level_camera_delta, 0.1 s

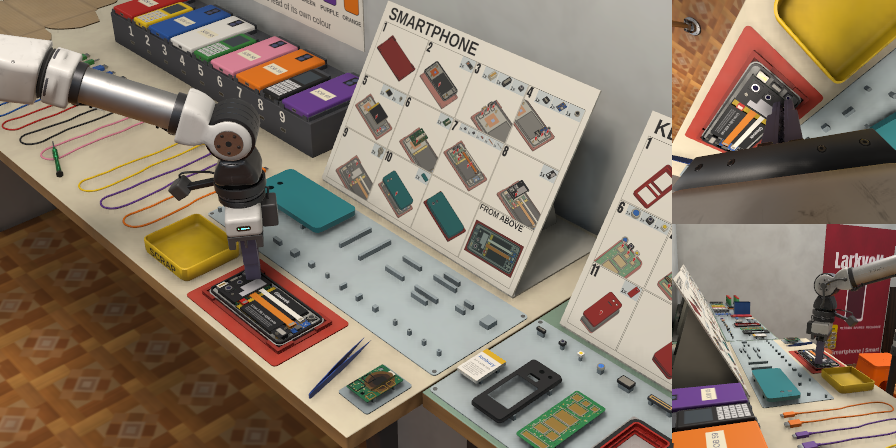R -161 924 1270, 3 100 1, -7 -1 100, 4. Camera 949, -3 56 83, 100 5 0

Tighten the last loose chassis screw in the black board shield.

R501502499501564501501
